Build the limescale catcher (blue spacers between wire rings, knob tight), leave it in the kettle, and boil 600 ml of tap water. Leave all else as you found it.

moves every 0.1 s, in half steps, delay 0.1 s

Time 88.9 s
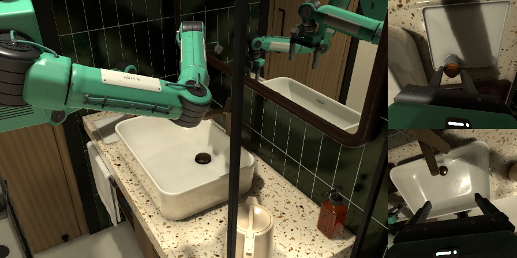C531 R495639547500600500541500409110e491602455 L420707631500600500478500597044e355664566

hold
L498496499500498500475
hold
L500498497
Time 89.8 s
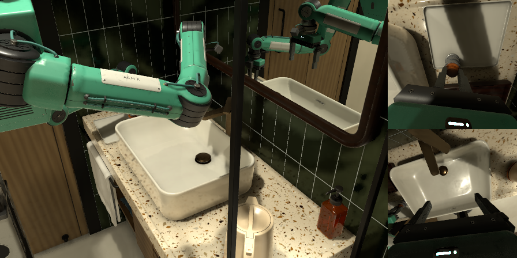C531 R494639547500600500541500409110e491602455 L421707631500600500477500597028e355664566

L498522496500586500500
L497516497499608502500e445480561
L497516497499614502500e446474567
L497516497499614502500e453470565
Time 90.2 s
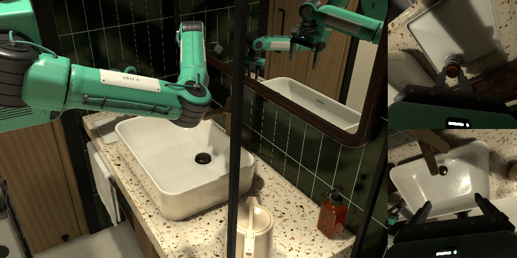C531 R494639547500600500541500409110e491602455 L421708631501600501537499593028e345660577

L497516497500614500500e458468561
L496516499500614500500e463466562
L496516499502614501500e468462562
L497516500502614501500
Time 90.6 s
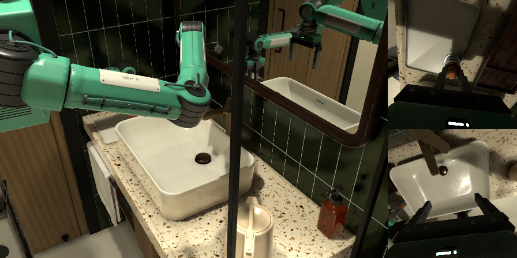C531 R494639547500600500541500409110e491602455 L421708631501600500593499537028e337653590

L497516500500614503500
L497514500500614503500
L497514500500614503500
L497514500500614500500
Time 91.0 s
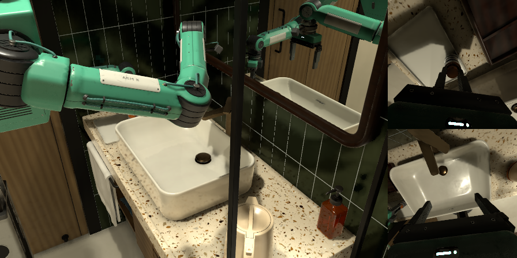C531 R495639547500600500541500409110e491602455 L421708631501600500591500458028e333644602

L497514500500614500500
L497514500502614501500
L496514502502614501500
L496514502502614501500
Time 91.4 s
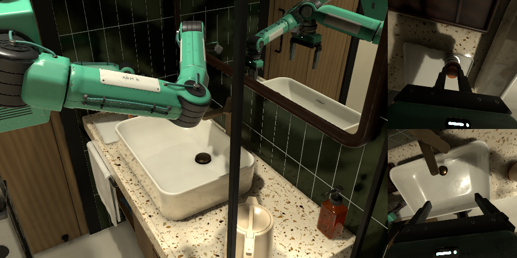C531 R494639547500600500541500409110e491602455 L421708631501600500532499405028e331635611

L496514502503614503500
L496512502503614503500
L496512502502614501500
L496512502502616501500
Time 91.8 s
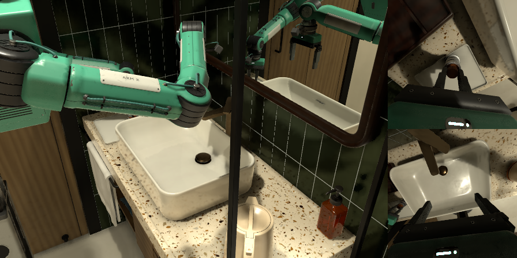C531 R495639547500600500541500409110e491602455 L421708630501600499454500411028e332627617

L496512502502614501500
L496512502504614501500
L496512502504610501500
L497512500502586501500
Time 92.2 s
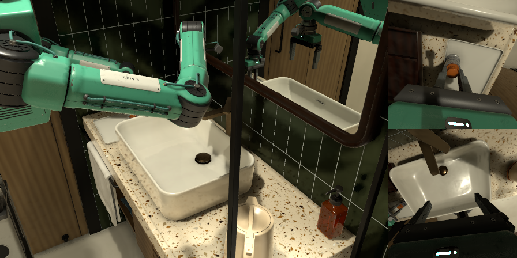C531 R495639547500600500541500409110e491602455 L421708631501600500404501472028e333621622

L498512499500558500500
L498498499500498500500
hold
hold
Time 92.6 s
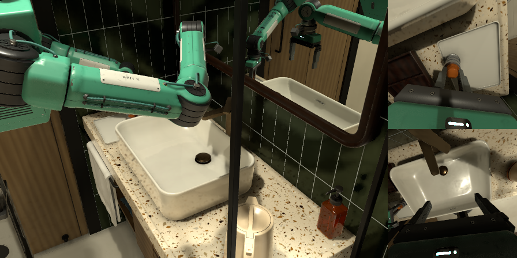C531 R495639547500600500541500409110e491602455 L420708631500600500400500494027e333620623

hold
hold
L501520498
L501536498500502500500
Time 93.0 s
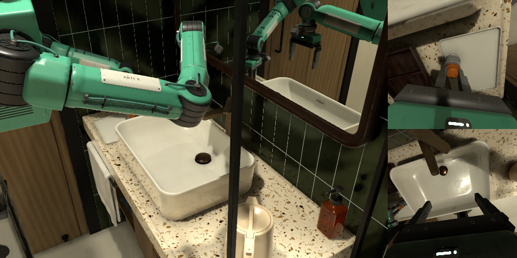C531 R495639547500600500541500409110e491602455 L420708631500600500400500493028e334620623

L498540499500516500500
L500536497500530500500
L500536497500538500500
L498536499500542500500
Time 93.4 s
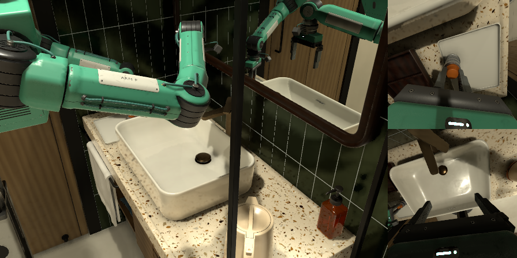C531 R494639546500600500541500409110e491602455 L420709631500600500400500506028e335620623

L498536499501542498500
L498536499501540498500
L500536497500528500500
hold
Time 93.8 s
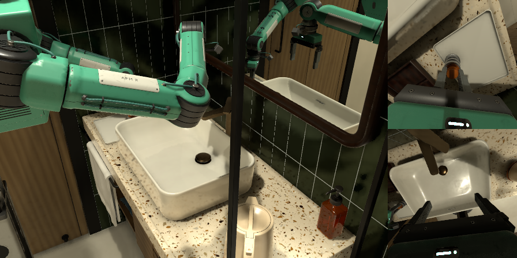C531 R494639546500600500541500409110e491602455 L420709631500600500405500531028e336619624

hold
L498518496501502498500
L498504496501502498516
L500500497
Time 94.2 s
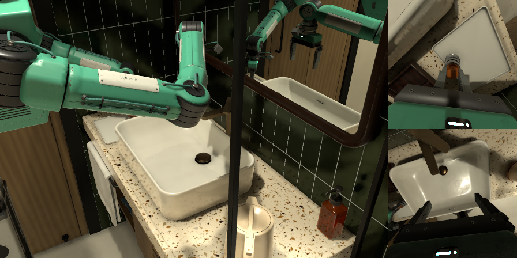C531 R495639547500600500541500409110e491602455 L420709631500600500406500534028e335618624

hold
hold
L495490493
L497474495
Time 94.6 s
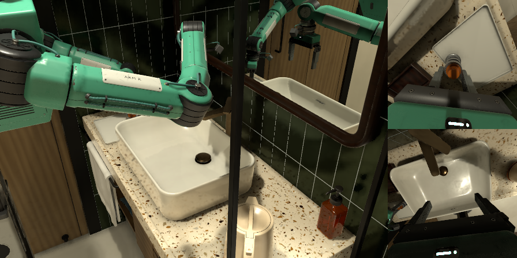C531 R495639547500600500541500409110e491602455 L421709631500600500406500534044e334618624

L500458497
L501442498
L501438498
L500448497
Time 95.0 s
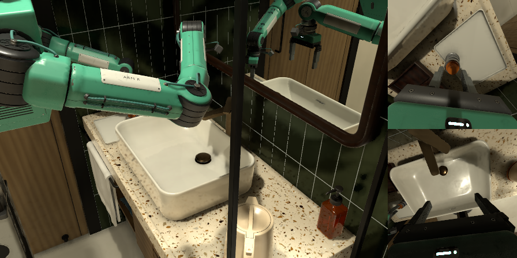C531 R495639547500600500541500409110e491602455 L421700631500600500406500534044e332612627

L498464496
L497480497
L498492499
hold
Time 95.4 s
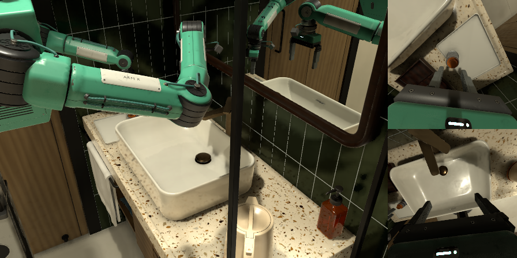C531 R495639547500600500541500409110e491602455 L420694631500600500406500534044e331610628

hold
R489498473e512486479
R480498445e520484449
R472496421e521492427
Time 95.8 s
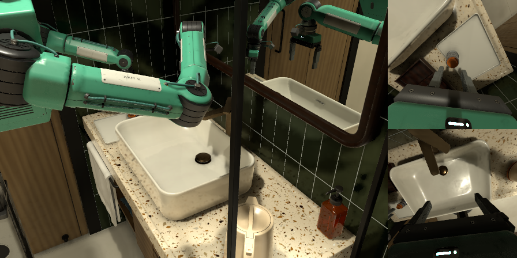C531 R493639544500600500541500409110e493600449 L421694631500600500406500534044e332610628

R466496408e521486419
R466498408e518484420
R468498418
R473500437
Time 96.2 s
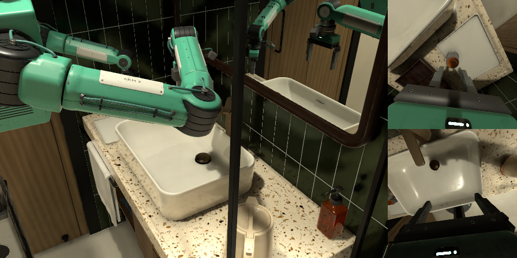C531 R487639526501600500541500409110e497598433 L421694631500600500406500534044e331610628

R481500457
R490498477
R498498490
hold
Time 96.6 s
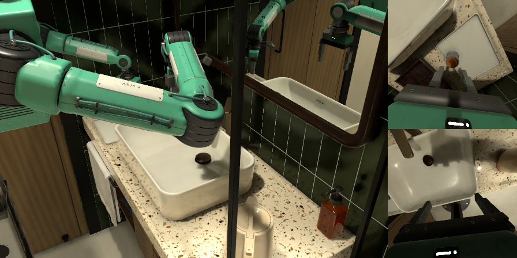C531 R484639519500600500541500409110e497599427 L420694631500600500406500534044e332610628

hold
hold
hold
R497498495
R497496495
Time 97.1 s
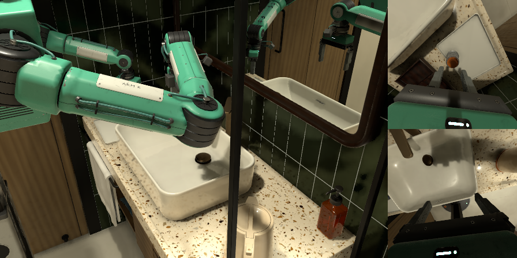C531 R484639519500600500541500409110e497599427 L421694631500600500406500534044e332610628

hold
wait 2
R498500496
R494500498503502503500
R485500503507502508500
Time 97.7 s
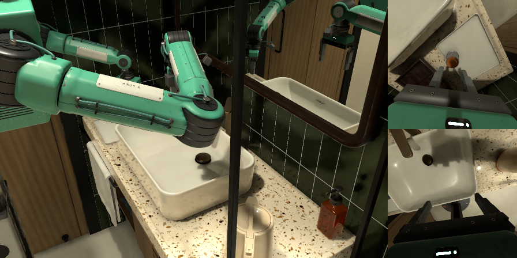C531 R484639519500600500541500409110e497599427 L421694631500600500406500534044e332610628

R475500508510504513500e497510495
R467500512514508521500e496510492
R458498517517512527500e496514486
R450492521522514533500e493518484
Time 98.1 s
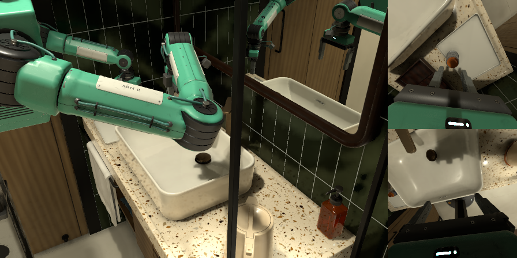C531 R479639521488599508536512407110e496601425 L421694631500600500406500534044e332610628

R443484526524516540500e491522482
R439474531528520545500e489524478
R437462534528526551500e489526476
R439448538530530558500e487528472
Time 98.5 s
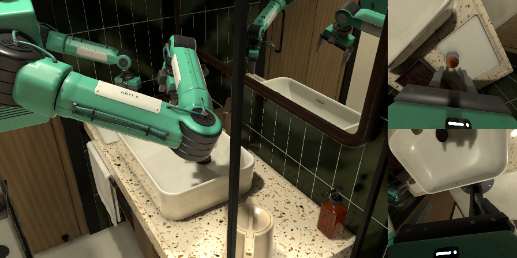C531 R467636528463589528517536408110e494606420 L421694631500600500406500534044e332610628

R446432539530534565500e484530472
R459416539529538569500e482530468
R473402537528540574500e481530467
R492390535527544581500e479532465
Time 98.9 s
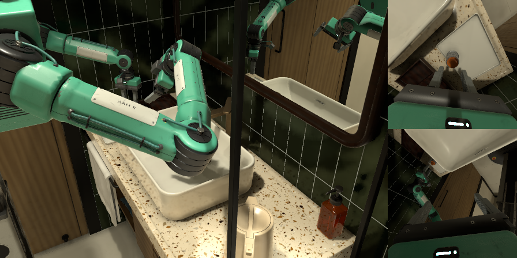C531 R457621536439556555473551418110e491611413 L421694631500600500406500534044e332610628

R517384529525548587500e476534463
R546384519521550592500e475534461
R573388508519552595500e473532460
R599398498517552601500e470532461
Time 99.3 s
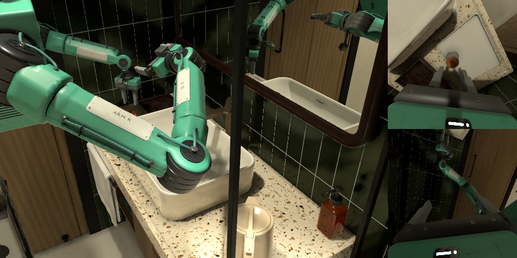C531 R462597542443507582422527444110e486617405 L421694631500600500406500534044e332610628

R623418484514552604500e469532462
R643446472511552607500e467530461
R655474458507552609500
R658506445506552610500
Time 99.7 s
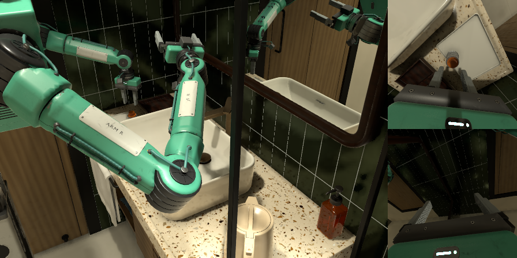C531 R489583539486472595410464476110e480622396 L421694631500600500406500534044e332610628

R650538431503550611500
R638568421500548608500e469520462
R622588416500548605500e469518465
R596604416498546598500e471518472
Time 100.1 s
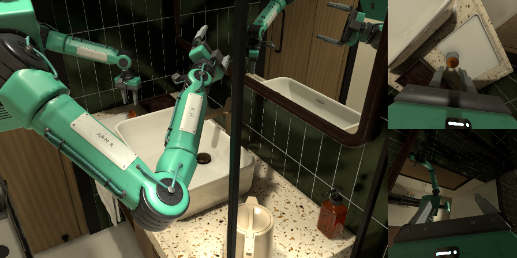C531 R519592526539483590459409501110e474626387 L420694631500600500406500534044e332610628

R571606416496544594500e476512478
R548606418495542589500
R527596422494542580500
R512586425494540572500
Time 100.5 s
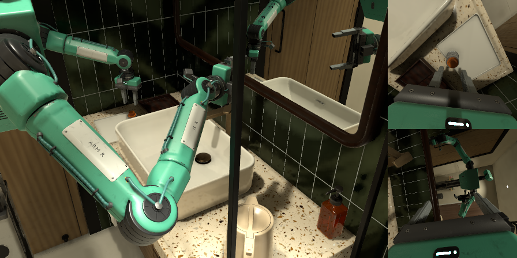C531 R534614509564521574525403506110e469628383 L421694631500600500406500534044e332610628

R500574430493538563500
R492562437492536558500
R484554441491534552500e498508509
R479542447490532544500
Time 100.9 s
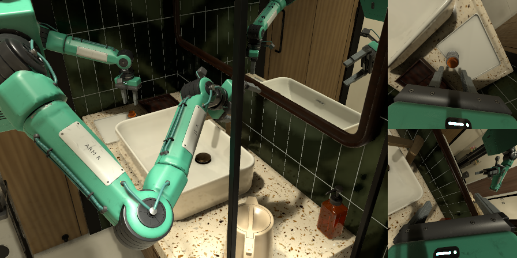C531 R534629496564555554566425499110e468628382 L421694631500600500406500534044e332610628

R475536449490528541500
R474528453491526537500
R474524456491524531500
R475518461491522527500e501506511
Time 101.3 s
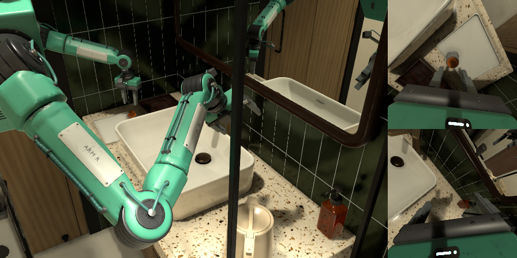C531 R529637486554575538583446488110e468629382 L421694631500600500406500534044e332610628

R478512467492518522500e501506511
R479510472492514519500e502504507
R483508476494512513500e503502505
R487504482495508509500e502502504
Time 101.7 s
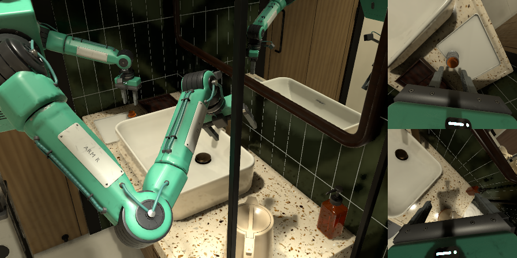C531 R524640479546584528589458480110e468630383 L421694631500600500406500534044e332610628

R490502487497506507500
hold
hold
hold
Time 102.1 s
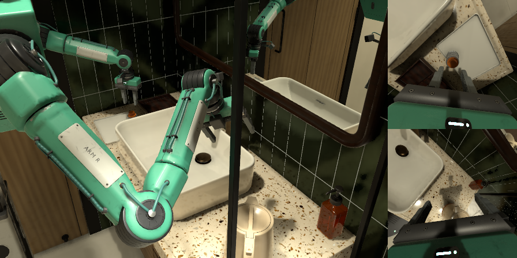C531 R523640478543587524590462478110e468630384 L421694631500600500406500534044e332610628

hold
R504508473495500506500
R510520446492500514493
R513532423488500521500
R515542412487498526489
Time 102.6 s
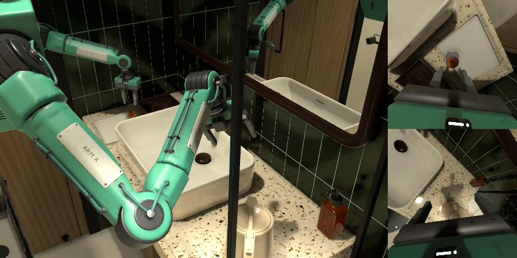C531 R525643471538590521592466479103e468627379 L421694631500600500406500534044e332610628

R517548409486500527500
R516552410486500527486
R514554416486500524500
R514554419486500524488
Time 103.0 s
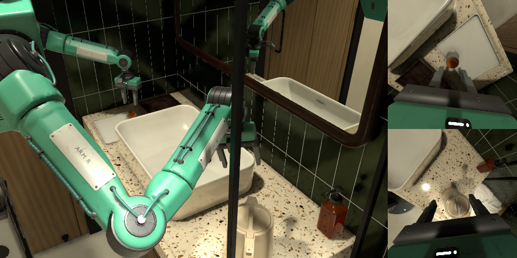C531 R528654453519597511597483482078e466623371 L421694631500600500406500534044e332610628

R514552422487500523500
R512548428488500521494
R508538445490500515500
R505524463494500511500
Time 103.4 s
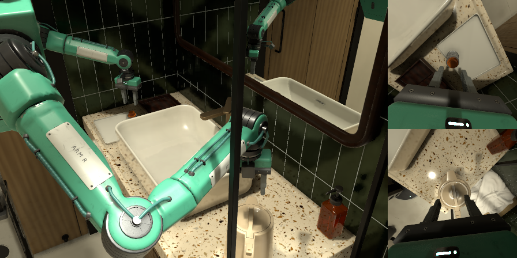C531 R532665438503600502599497483060e465621369 L421694631500600500406500534044e332610628

R502510481
R498502493
hold
hold
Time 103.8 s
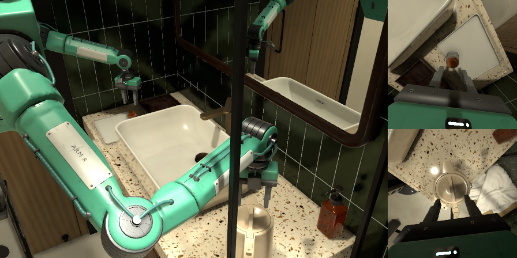C531 R532667434500600500599500483060e465621369 L421694631500600500406500534044e332610628

hold
hold
hold
R499498502
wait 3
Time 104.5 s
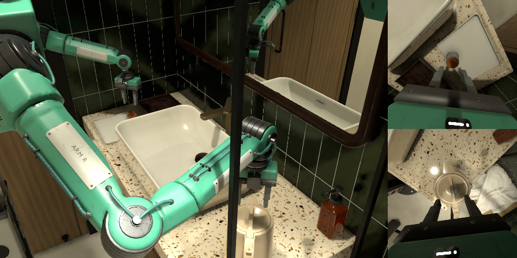C531 R532667435500600500599500483060e465621369 L421694631500600500406500534044e332610628

R499520504500502500483
R501542508500504500468
R501558511500506500500
R501558508
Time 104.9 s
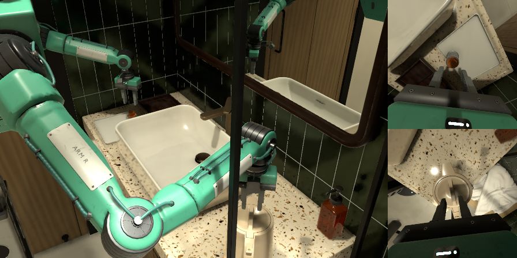C531 R533674436500600500598500481028e465624371 L421694631500600500406500534044e332610628

R499548504500502500500
R498534499
R498516499
hold
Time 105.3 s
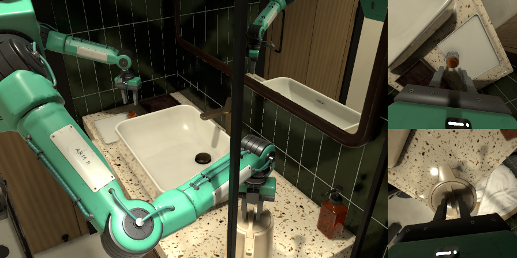C531 R533683437500600500598500480028e464626373 L421694631500600500406500534044e332610628

hold
R498498499498500499479
hold
R498498499500500500500
hold
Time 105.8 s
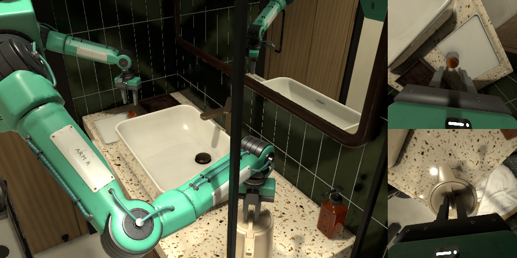C531 R533683437501600500598499480012e464626373 L421694631500600500406500534044e332610628

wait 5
R498496496
hold
hold
hold
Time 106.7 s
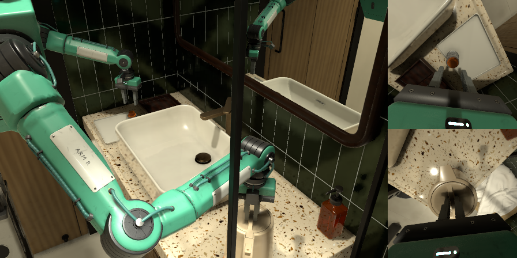C531 R533682437500600500598500480012e464626373 L421694631500600500406500534044e332610628

hold
R498498499500506500500
R498498499500530500500
R497498497500558500500
R498498499500572500500
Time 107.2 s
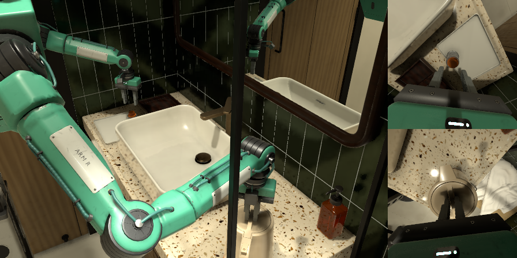C531 R533683437500600500592500460012e463628374 L421694631500600500406500534044e332610628

R497498500501576498500
R497498500500576497500
R498498499498576499500
R498496499500576500500
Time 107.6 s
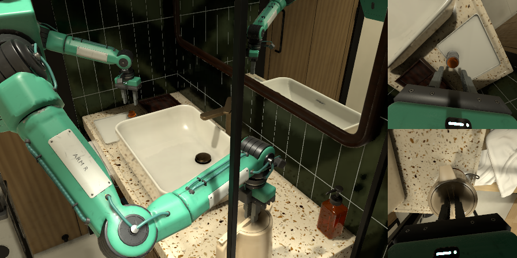C531 R533683437500600500558500419012e461632377 L421694631500600500406500534044e332610628

R498498499500576500500
R498498499498574499500
R496498499498576499500
R498498499501576498500
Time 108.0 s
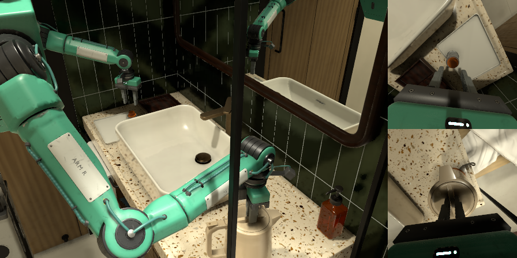C531 R533683437500600500508500400012e458637381 L421694631500600500406500534044e332610628

R498498499500576500500
R498498499500574500500
R498498499498570499500
R498498499498546499500
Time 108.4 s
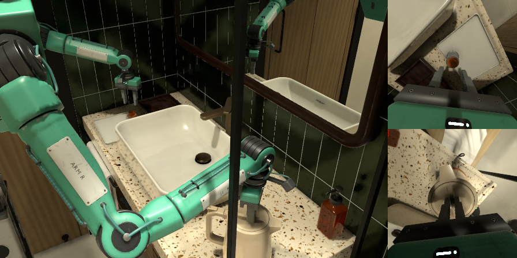C531 R533683437500600500456500410012e455643386 L421694631500600500406500534044e332610628

R497498497500518500500
R497498497
hold
R498498499500500500514
hold
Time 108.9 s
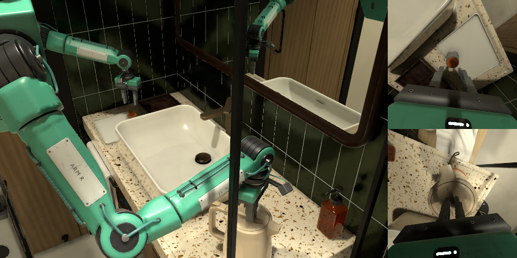C531 R533683437501600500449500414012e455643387 L421694631500600500406500534044e332610628

hold
hold
R497494497
R493474497504498495500
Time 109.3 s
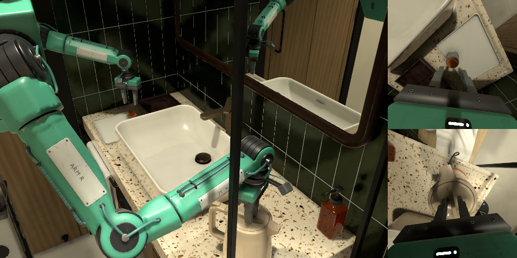C531 R533682437500600500449500414026e455643387 L421694631500600500406500534044e332610628

R484456495509496489505
R468468489517494475500
R454490486524492463503
R446506485528492456500
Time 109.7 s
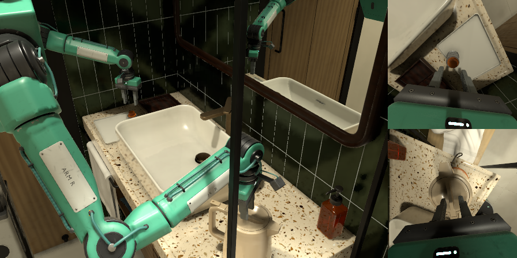C531 R527677435516598511454517413033e443645377 L421694631500600500406500534044e332610628

R444506486529490454503
R446510487530490457500
R451510491531490458500
R457516496536490462500
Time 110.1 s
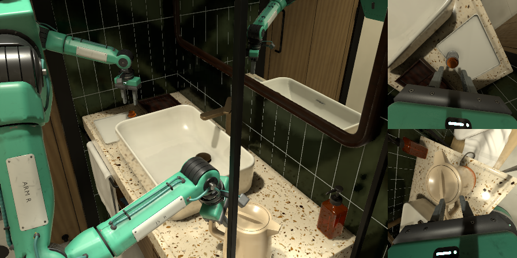C531 R517679433543584533470548418036e414647365 L420694631500600500406500534044e332610628

R463520498539490465503
R472524503541490469500
R478528508544488471500e441484484
R485532509544488477500e463496501
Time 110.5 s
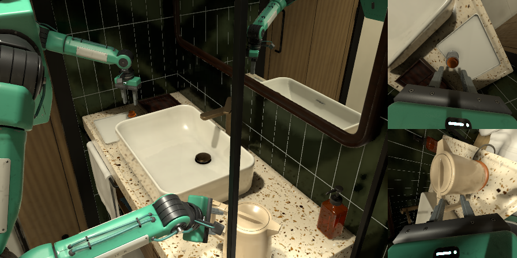C531 R510684434556559558490575435039e395644361 L420694631500600500406500534044e332610628

R491534508543488481500e466526539
R493534512545488482500e469554580
R492534517548486482500e480566605
R492532517548486482500
